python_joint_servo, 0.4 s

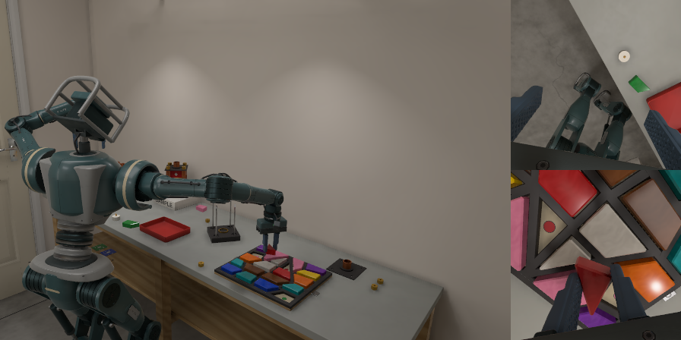R joints 46 103 -68 84 -78 71 121, 280 -641 76, -1 1 -100, -65 76 2, 31. L joints 136 59 -101 105 -59 111 -104, 369 288 373, 0 -1 -100, 46 -89 1, 110. Torso joints 373. Base. Camera -1044 -1010 764, 92 31 -26, 33 -94 4
right.servo_j([0.806, 1.795, -1.181, 1.473, -1.359, 1.242, 2.104])
right.gripper.move(0.031)
left.servo_j([2.371, 1.035, -1.765, 1.826, -1.033, 1.937, -1.809])
left.gripper.move(0.110)
torso.move(0.373)
base.move(0.000, 0.000, 0.000)

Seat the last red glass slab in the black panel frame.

right.servo_j([0.767, 1.700, -1.193, 1.150, -1.302, 1.235, 2.264])
right.gripper.move(0.000)
